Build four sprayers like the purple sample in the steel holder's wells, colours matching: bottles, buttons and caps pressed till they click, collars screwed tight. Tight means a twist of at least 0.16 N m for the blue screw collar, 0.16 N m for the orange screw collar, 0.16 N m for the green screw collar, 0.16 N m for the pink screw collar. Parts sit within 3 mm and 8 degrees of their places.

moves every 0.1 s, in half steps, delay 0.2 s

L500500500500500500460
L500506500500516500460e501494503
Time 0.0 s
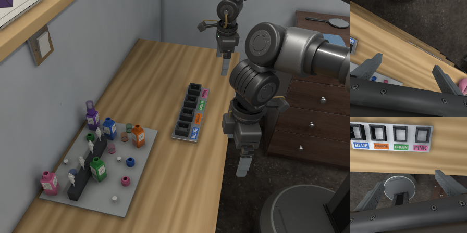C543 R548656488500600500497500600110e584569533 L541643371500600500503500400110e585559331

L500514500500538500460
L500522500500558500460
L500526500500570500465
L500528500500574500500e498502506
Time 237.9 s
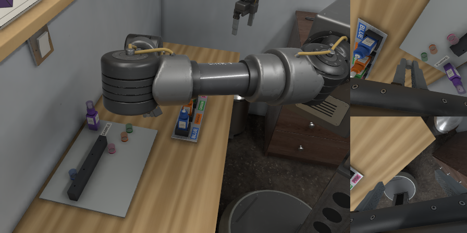C543 R579656558500600500569500573110e637569564 L486669436498597526400499494013e482580362

L583490529500540500500
L565498522500532500500
L542504515501522498500
L524508510501514498500
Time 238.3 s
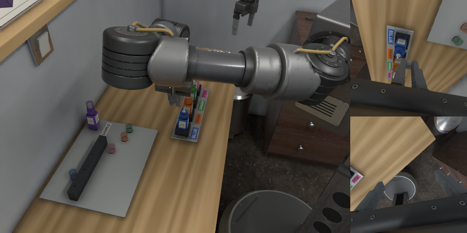C543 R579656558500600500569500573110e637569564 L507665444507597525404499529013e481576374

L509508504
hold
L500500500
hold
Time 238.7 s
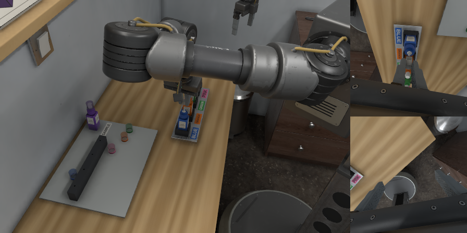C543 R579656558500600500569500573110e637569564 L513666446510597524408500539013e480577379

hold
L500514500e501500509
L500528500e499510513
L500530500e499518513
L500526500500500500500e499520508
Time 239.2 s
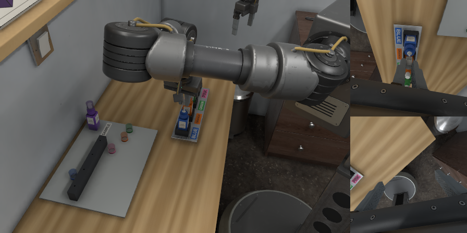C543 R579655558500600500569500573110e637569564 L513668446510597524408500539013e480577380

L500522500
L500518500
L500510500
L500504500
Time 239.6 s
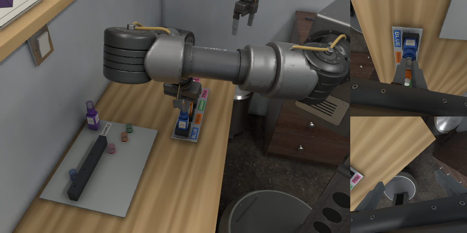C543 R579656558500600500569500572110e637569564 L513673446510597524408500539013e480581381

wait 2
L500510500
L500518500
L500524500
L500528500
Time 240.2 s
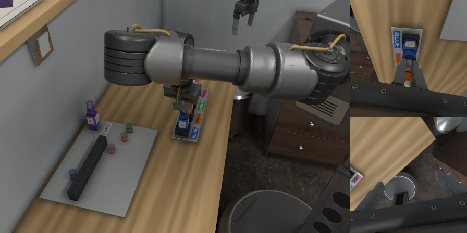C543 R579656558500600500569500573110e637569564 L513674446510597524408500539013e480581381

hold
hold
L500510500
L499498497
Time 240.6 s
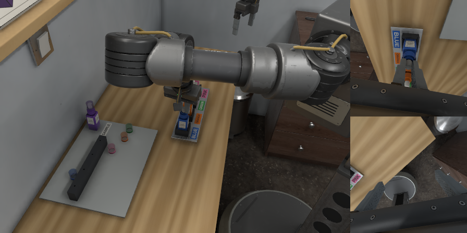C543 R580655557500600500569500573110e637569564 L513675446510596525408499539013e479582380

L501494498
hold
L500494500499500502500
hold
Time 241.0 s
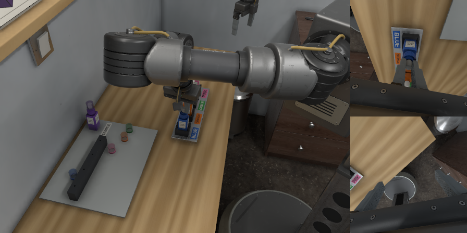C543 R579656558500600500569500572110e637569564 L513675446511597524408500539013e480582380

hold
L500500500
hold
hold
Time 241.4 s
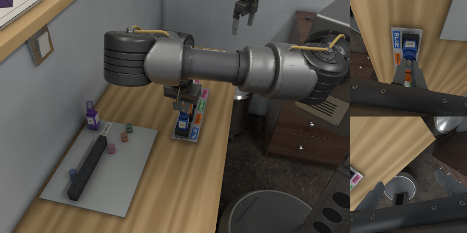C543 R579656558500600500569500573110e637569564 L513675446510597523408500539013e479582381

hold
L500500500
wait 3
L500500500500500500528
hold
hold
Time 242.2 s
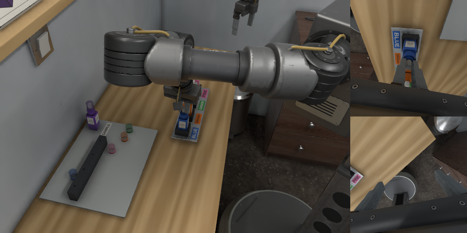C543 R579656558500600500569500573110e637569564 L513675446510597524408500539013e479582381

hold
L500494500500502500500
L499474497500506500500
L493456495500512500500
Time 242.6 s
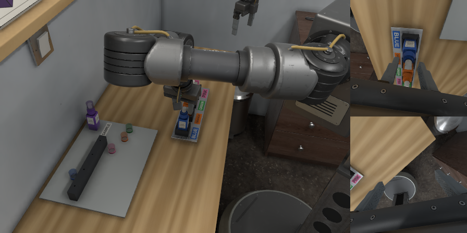C543 R579656558500600500569500573110e637569564 L513675447510597524408500539041e480582381

L478450489497524501500
L460460482494534504500
L431486472491546507500
L407512463488554508500e502490486
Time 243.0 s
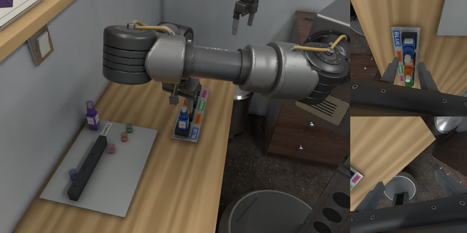C543 R579656558500600500569500573110e637569564 L511668445512597522412500547041e480577378

L394534457487560510500e500498496
L392546457490564513500e499508508
L391554456491568516500
L390556458493568519500e495530507
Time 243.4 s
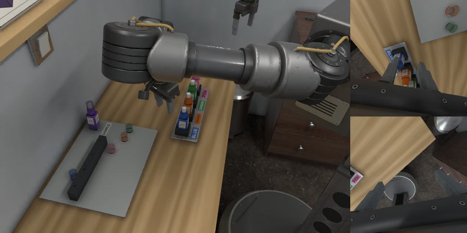C543 R579656558500600500569500573110e637569564 L492669438512599510438500578041e480576375

L394556459493564517500
L397554461496562516500e497538503
L408550467497556512500e496536499
L421542472499548508500
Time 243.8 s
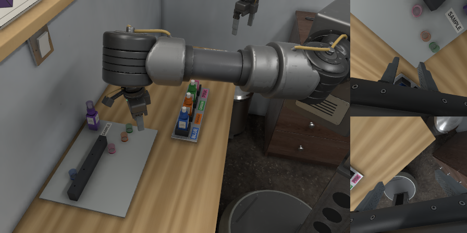C543 R579656558500600500569500573110e637569564 L473679430505600502474500597041e480580377

L437534479500540504500
L451526482501532503500
L468518487501522503500e499520497
L480512492499512502500e498518499
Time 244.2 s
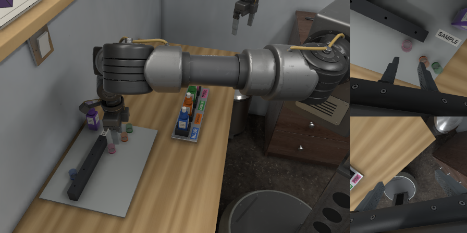C543 R579655558500600500569500573110e637569564 L456688424501600500508500600041e479586378

L491506496500506500500e500512500
hold
hold
hold
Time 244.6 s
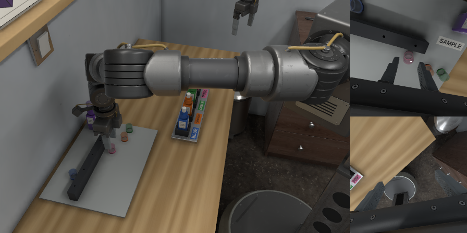C543 R579656558500600500569500573110e637569564 L452691423500600500519500598041e479589378

L500522500
L500542500
L500548500
L499538502
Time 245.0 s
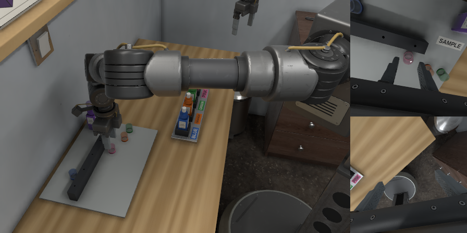C543 R579656558500600500569500573110e637569564 L452692423500600500519500598041e479590378

L500522500
hold
hold
hold
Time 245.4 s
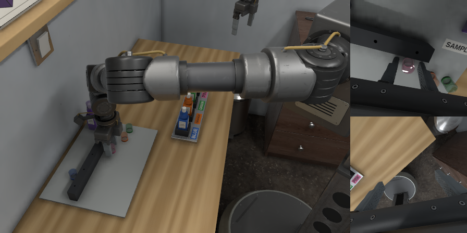C543 R579656558500600500569500573110e637569564 L452700423501600500519500598041e479595381

hold
L500498500499500502473
hold
L500500500500500500500
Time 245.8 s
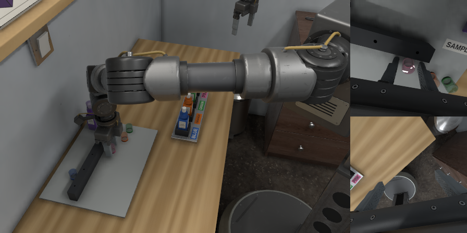C543 R579656558500600500569500573110e637569564 L452700423500600500519500598041e479595380

hold
hold
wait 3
L502480501
L506460507
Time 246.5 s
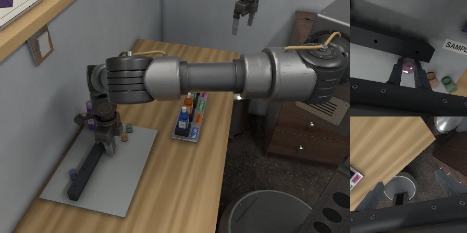C543 R579656558500600500569500573110e637569564 L451699423500600500519500598024e479595380

L523442524
L544438546
L563442569
L575452582
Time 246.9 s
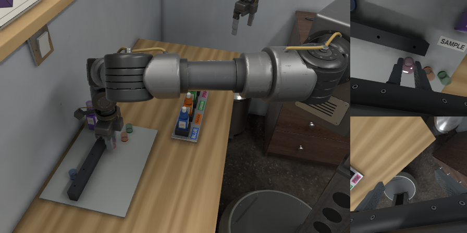C543 R579656558500600500569500573110e637569564 L453693424500600500519500598024e479591379

L583462589e503474562
L586468593
L584472590
L586472593
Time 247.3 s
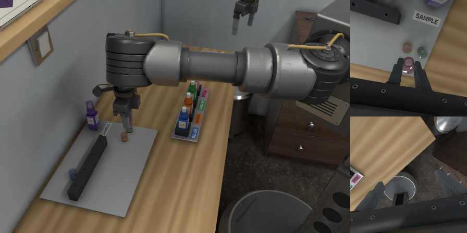C543 R579656558500600500569500572110e637569564 L467683440500600500519500598024e479585387

L584472590
L586472593
L586472593e531482594
L586472593e538476597
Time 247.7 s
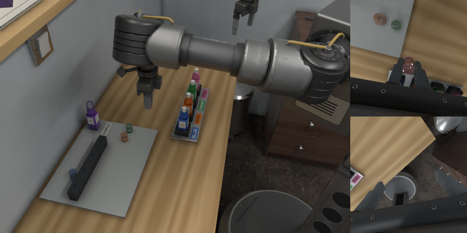C543 R579656558500600500569500573110e637569564 L484677458500600500519500598024e482583403

L584472590e545466596
L584470590e551468594
L584472590e556478592
L583474589e559490589
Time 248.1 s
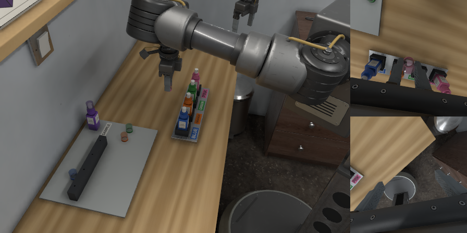C543 R579656558500600500569500573110e637569564 L501671477500600500519500598024e489578422

L575480582e560492580
L566484572
L553492556
L543498543
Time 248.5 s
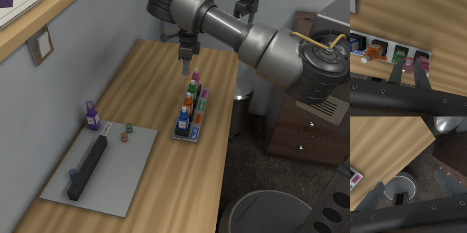C543 R579656558500600500569500573110e637569564 L518666494500600500519500598024e501575440

L526506528
L513510516
hold
L502502501
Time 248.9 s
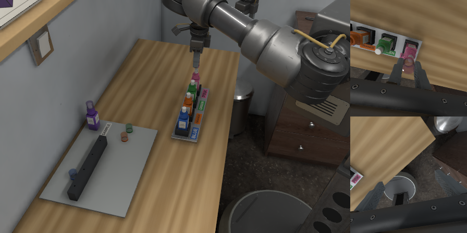C543 R579656558500600500569500573110e637569564 L527666504500600500519500598024e510576450

hold
hold
L500500500
L498508499
L498520499
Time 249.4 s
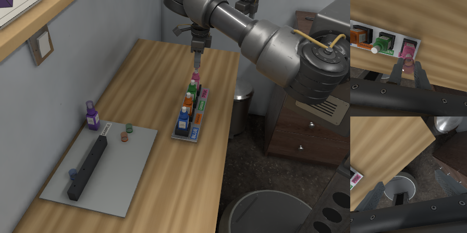C543 R579656558500600500569500573110e637569564 L527667505500600500519500598024e510576450

L498528499
L500528500
L500522500
L500520500
